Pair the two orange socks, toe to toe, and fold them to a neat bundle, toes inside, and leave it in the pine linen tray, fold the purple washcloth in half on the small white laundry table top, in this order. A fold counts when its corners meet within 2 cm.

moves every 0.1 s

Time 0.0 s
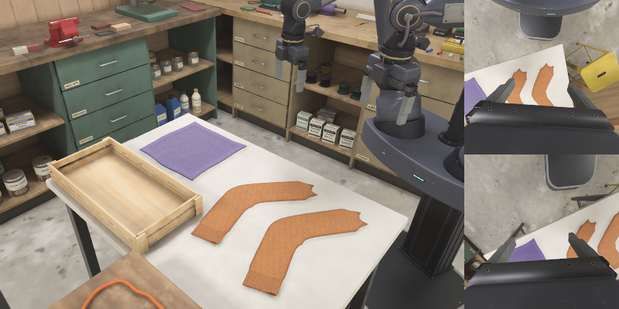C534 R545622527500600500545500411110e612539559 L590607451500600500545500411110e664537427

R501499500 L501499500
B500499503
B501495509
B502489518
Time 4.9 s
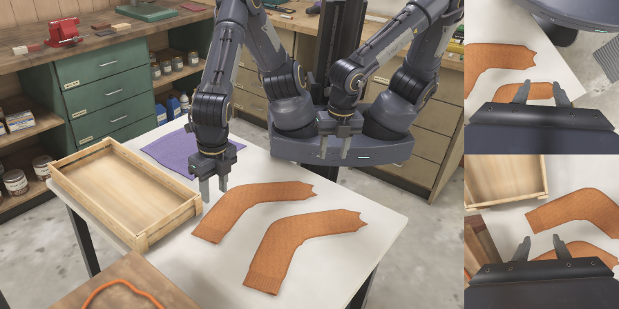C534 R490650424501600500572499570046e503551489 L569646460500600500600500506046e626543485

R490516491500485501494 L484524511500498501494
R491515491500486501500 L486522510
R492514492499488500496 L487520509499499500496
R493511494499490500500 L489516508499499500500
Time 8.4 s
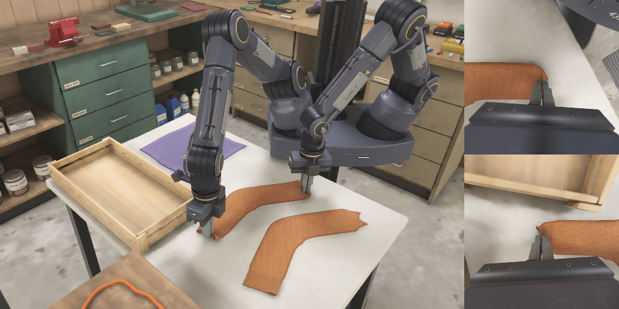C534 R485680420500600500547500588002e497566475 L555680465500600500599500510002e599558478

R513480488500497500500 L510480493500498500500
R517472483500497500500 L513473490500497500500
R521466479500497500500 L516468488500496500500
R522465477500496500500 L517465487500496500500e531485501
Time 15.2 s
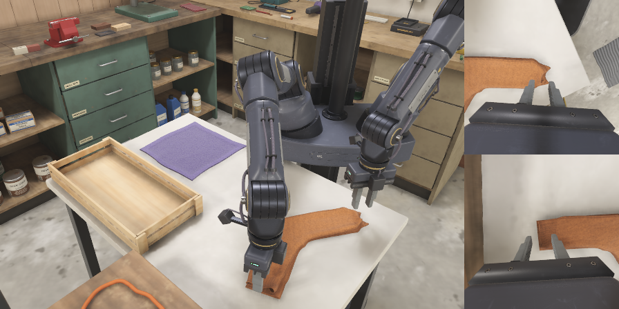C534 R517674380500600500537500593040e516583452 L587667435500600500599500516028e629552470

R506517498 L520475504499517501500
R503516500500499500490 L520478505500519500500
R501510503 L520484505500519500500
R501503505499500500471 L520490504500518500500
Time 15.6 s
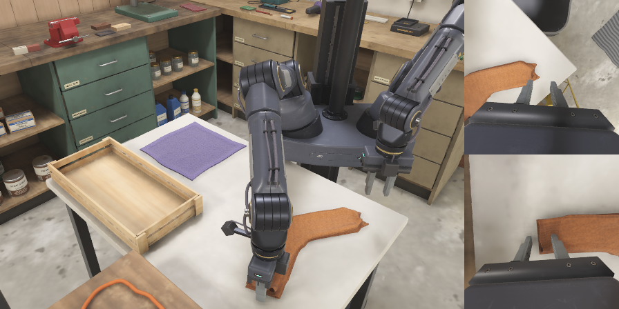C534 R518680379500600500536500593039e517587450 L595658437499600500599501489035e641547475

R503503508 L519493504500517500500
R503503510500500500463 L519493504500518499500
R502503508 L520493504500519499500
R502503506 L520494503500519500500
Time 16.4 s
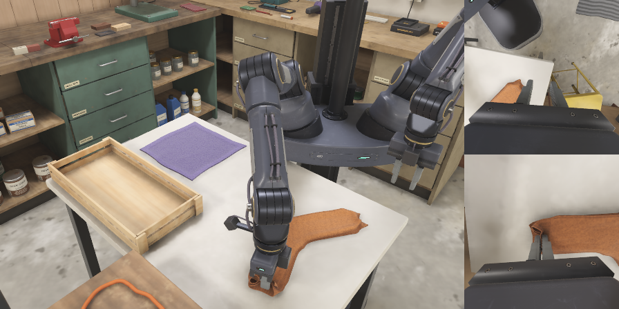C534 R520680382500600499536501593003e516583452 L612653440499600500579501439035e656544482

R501496506501501500500 L520496505500519500500
R503490510500502500500 L520496504500519499500
R505480515500503500500 L519496504500518499500
R506471520500504501500 L519496504500517500500
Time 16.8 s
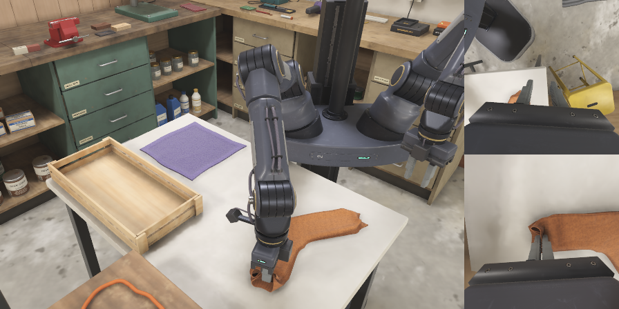C534 R521676386500600500538500592003e516578454 L621651441500600500559500419035e662544486

R508465524500506500500 L519496504500517500500
R510464527500507500500 L518496504500517500500
R511465528500508500500 L517497504500517500500
R512468527501509500500 L517497504500515500500
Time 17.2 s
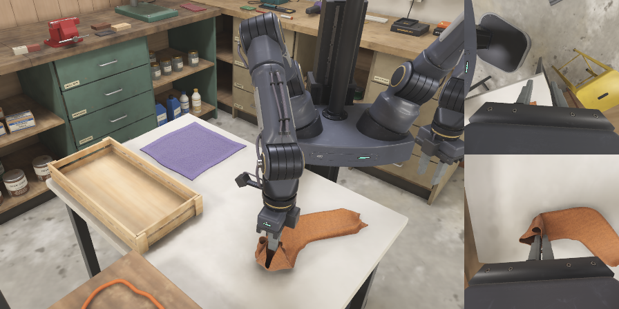C534 R525661397500600499547501588003e517563465 L628650442499600501537501407035e667543491

R515471528501511500500 L516497503500515500500
R519473529500513500500 L515497503500514500500
R522475530500515500500 L514498504500513500500
R524476531500517500500 L513498504500512500500
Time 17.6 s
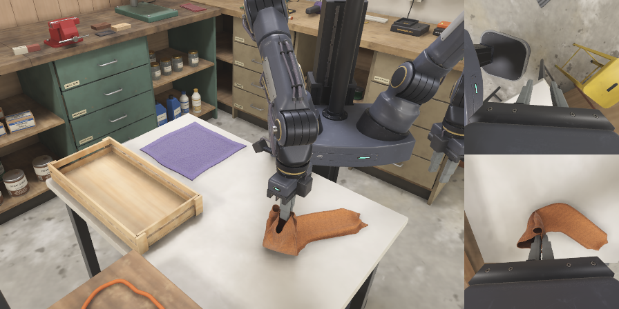C534 R533650409500600499563501578003e520552476 L635649444499600501516501401035e670543495

R521480527501516500500 L511498503500511499500
R517484522501513500500 L511498502500510499500
R509491513500508500500 L510498502499509500500
R503497505 L508498502499507500500
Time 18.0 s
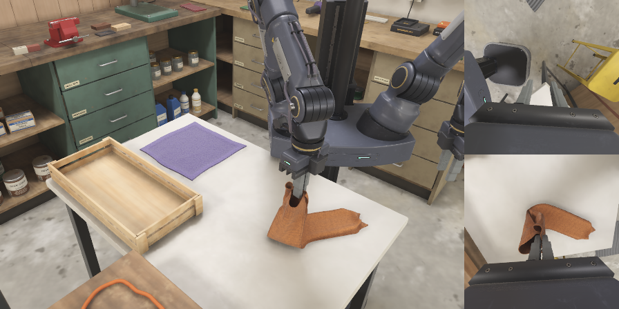C534 R540643418499600500576501565003e522546484 L640649444500600501501501400035e671542498

L504499502500504500500
hold
hold
R500499501
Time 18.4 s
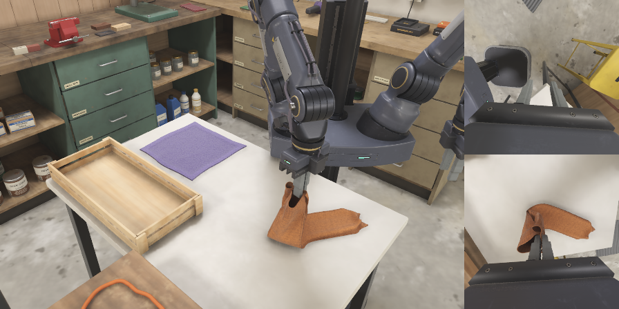C534 R540643418499600500576501565003e522546484 L641648445500600501498501400035e671542499

hold
hold
L499499501
R499499501
L499499501
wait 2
R511506506500505500500
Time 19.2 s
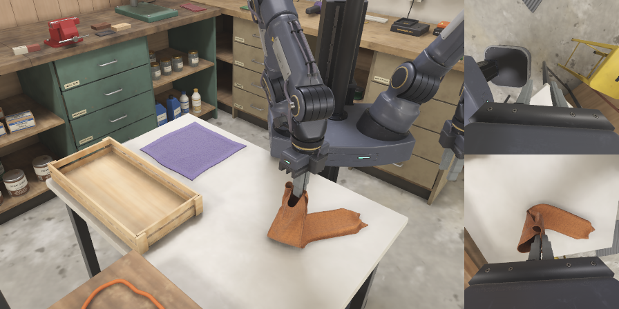C534 R540643418499600499577501564003e522546484 L640648445500600501498501400035e671542499

R523513511500511500500
R531516515500514500500
R533517516500515500500
R535519517500515500500
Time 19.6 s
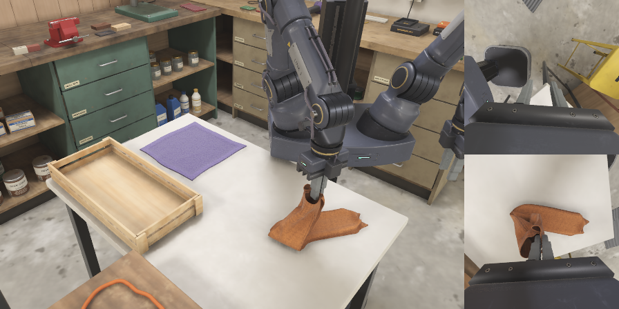C534 R552650423499600500587501549003e528546483 L640648445500600501498501400035e671542499

R535519516500515499500
R536520516500514499500
R536521516500513500500
R538523515500512500500
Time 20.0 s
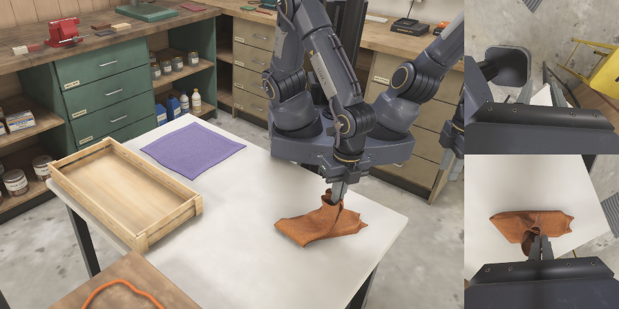C534 R567659430499600500595501531003e538547479 L640648445500600501498501400035e671542499

R542525514500512500500
R545527513500510500500
R543526511499509499500
R535523508499507499500
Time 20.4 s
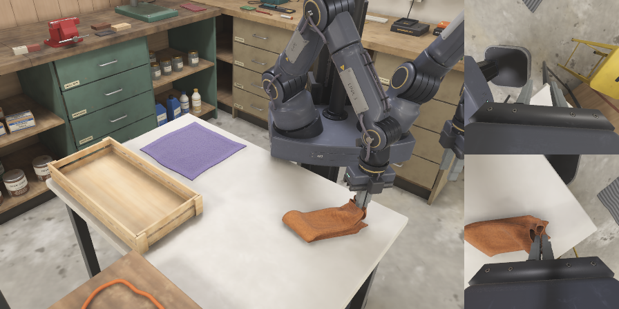C534 R587671435499600500599501514003e554552474 L641648445500600501498501400035e671542499

R526518506500505499525
R516512504
R507506502
R502502502
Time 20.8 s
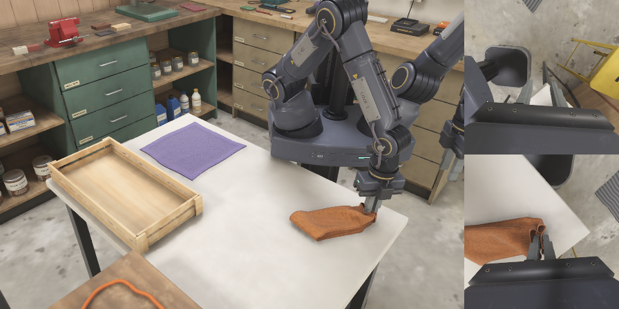C534 R593676436500600500599500511015e562555472 L641648445500600501498501400035e671542499

hold
R500498501
R499496501500501500505
R497488500
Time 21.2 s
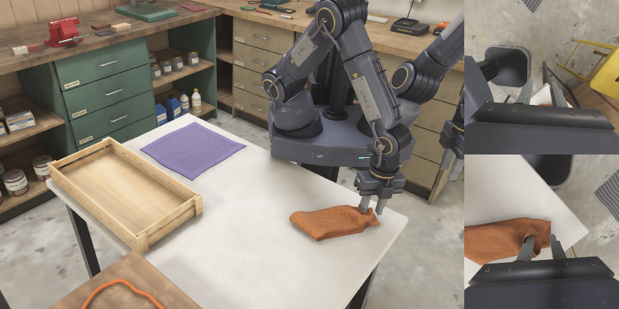C534 R594676436500600500599500511033e562555472 L641648445500600501498501400035e671542499

R495480500500500500507
R492474499
R489473499500499500504
R484479497500498500500
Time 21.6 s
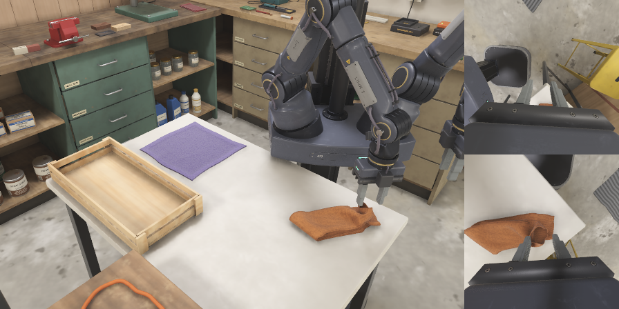C534 R590665436500600500599500512044e556550477 L641648445500600501498501400035e671542499

R478488496500497500504
R472492494500495500500
R468493493500494500500
R470495494500494500500
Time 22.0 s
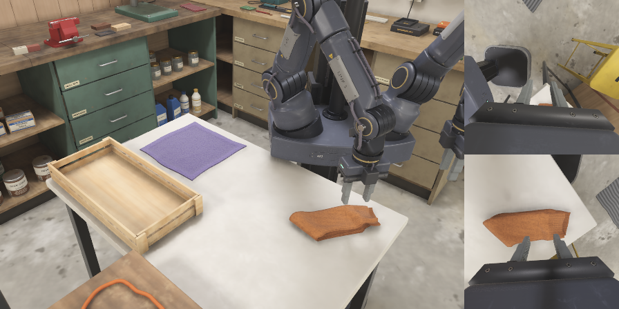C534 R578661433500600500598500519048e547548478 L641648445500600501498501400035e671542499

R475496495500494500500
R486497497
R496499500499499501503
hold
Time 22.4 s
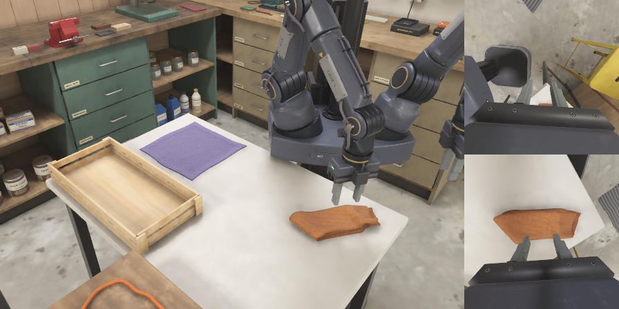C534 R573661432499600500597501523048e543547479 L640648445500600501498501400035e671542499

R500500501500500500500
hold
hold
hold
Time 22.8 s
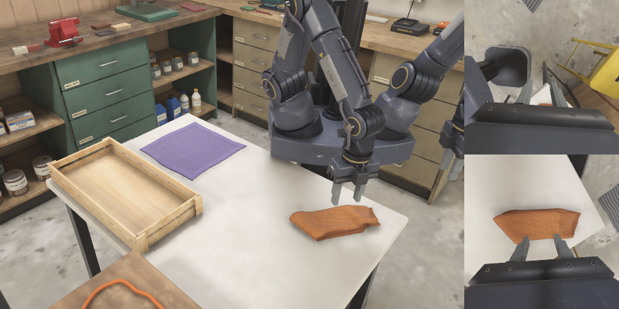C534 R573661431500600500597500523051e543547478 L641648445500600501498501400035e671542499

R499511502500502500500
R498523504500504500500
R498529504500505500500
R498530504
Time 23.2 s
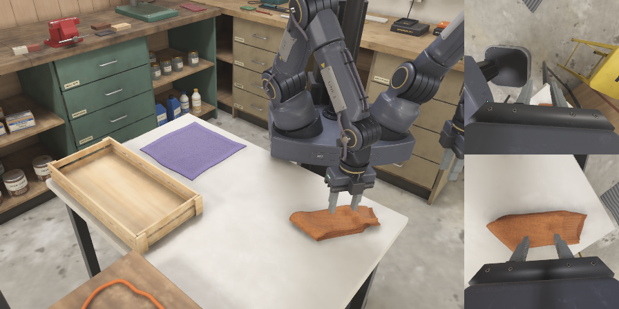C534 R573671432500600500598500518051e546550475 L641648445500600501498501400035e671542499

R499529503499502499500
R499525502499501499460
R499515501500500500460
R500505501500500500490
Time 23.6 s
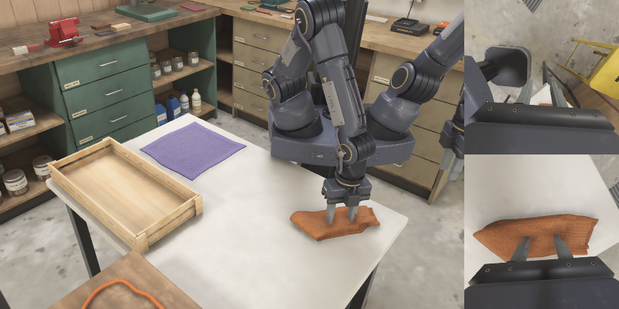C534 R573679433500600500599500517041e549555469 L641648445500600501498501400035e671542499

R499501501500500500490
R499502501500500500490
R499502501500500500490
R499502501500500500490
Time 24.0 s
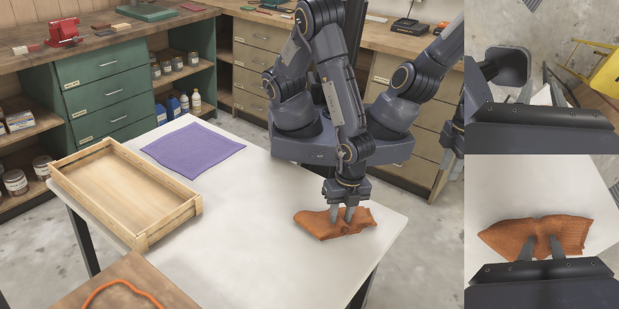C534 R573679433500600500599500517031e549555469 L641648445500600501498501400035e671542499

R499502501500500500490
R499502501500500500490
R499502502500500501490
R499500502500500501492
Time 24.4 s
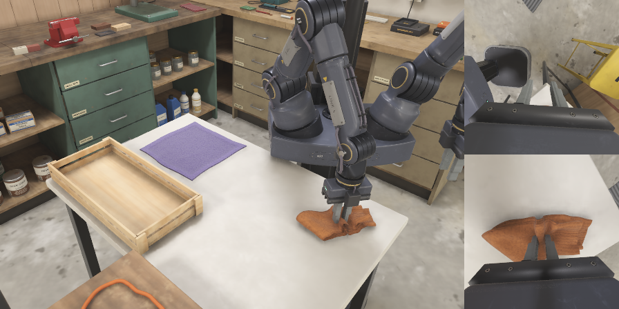C534 R573679433500600499599500517010e549555469 L641648445500600501498501400035e671542499

R497490502501500500493
R495477502500501500495
R493463501500502500495
R491456502500502500500
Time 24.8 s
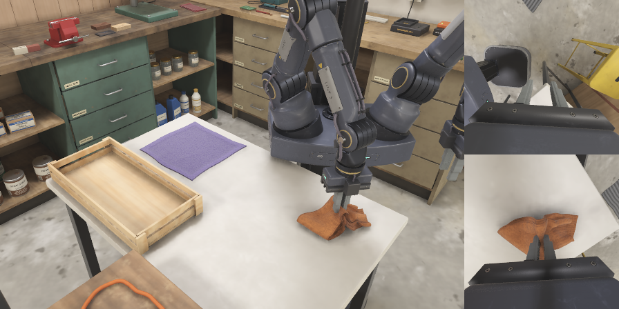C534 R570668433500600500599500515008e545550475 L641648445500600501498501400035e671542499

R486459503500504500500
R479465504500506500500
R471467504500508500500
R466469505500509500500
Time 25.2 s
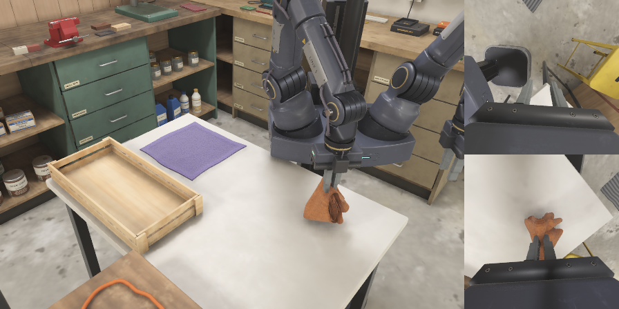C534 R560652434500600499600500505008e536543486 L641648445500600501498501400035e671542499

R463472506500510500500
R463475506500510500500
R468478505501509500500
R476483504501507500500
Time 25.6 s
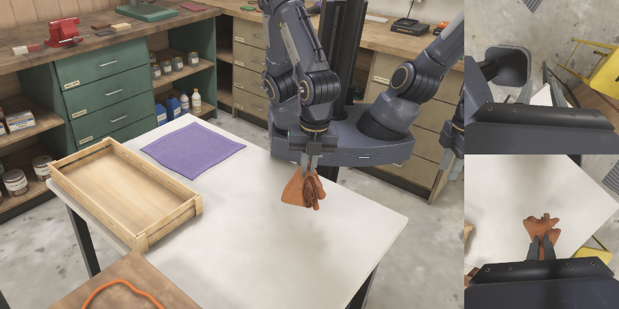C534 R546642436501600500600499492008e526539497 L640648445500600501498501400035e671542499

R487490502500504501500
R495496501
hold
hold
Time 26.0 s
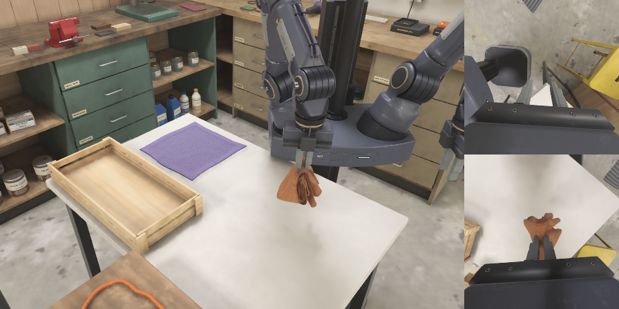C534 R544641437500600500600500490008e525539499 L640648445500600501498501400035e671542499

R500500501
L500499501
hold
R500500501
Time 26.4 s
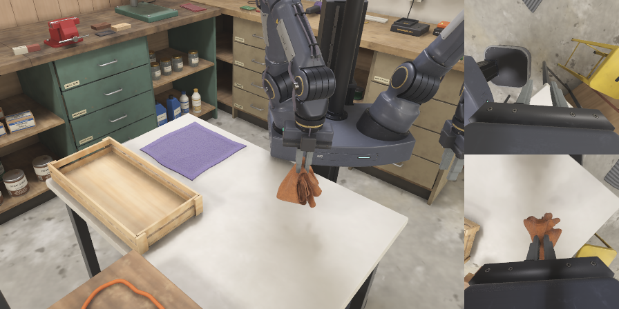C534 R544641437500600500600500490008e525539499 L640648445500600501498501400035e671542499

hold
hold
hold
hold
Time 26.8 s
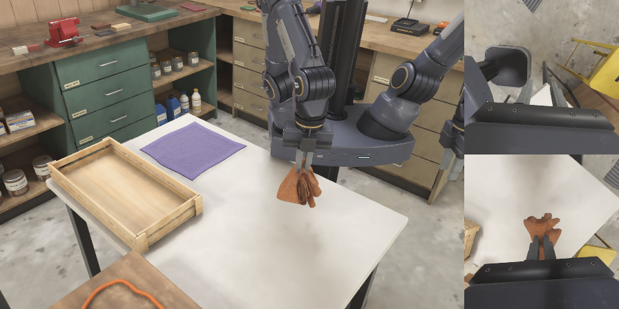C534 R544641437500600500600500490008e525539499 L640648445500600501498501400035e671542499

hold
hold
hold
hold
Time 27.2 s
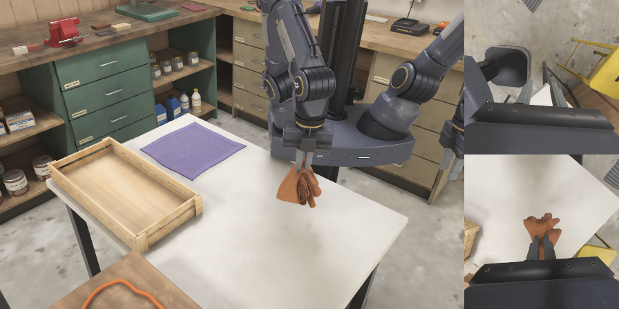C534 R544641437500600500600500490008e525539499 L640648445500600501498501400035e671542499

hold
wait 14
R483498501500505500500
R466496501500508500500
R456495502500510499500
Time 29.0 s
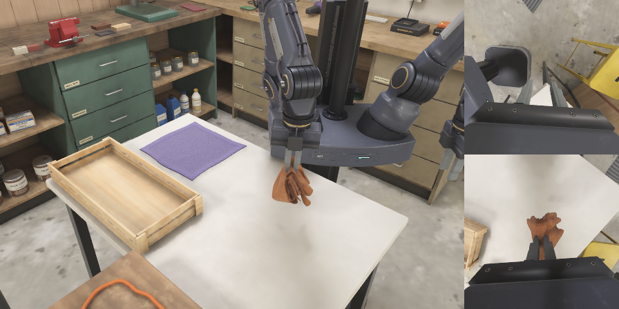C534 R535640437500600500599500483008e523539501 L640648445500600501498501400035e671542499

R453495502500511500500
R450494502500512500500
R448494501500512501500
R446494501500512501500
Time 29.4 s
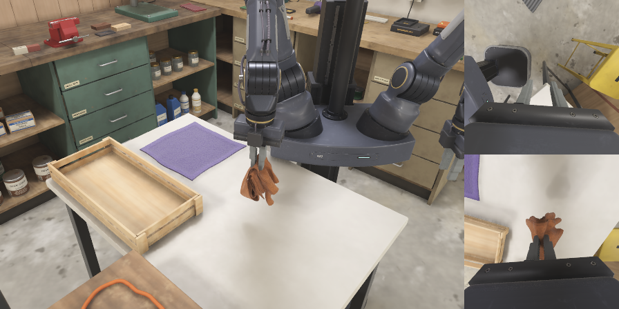C534 R513638437500600500594500466008e518539504 L640648445500600501498501400035e671542499

R445494501500512500500
R445494502499512500500
R445494502499512501500
R447495502500511501500
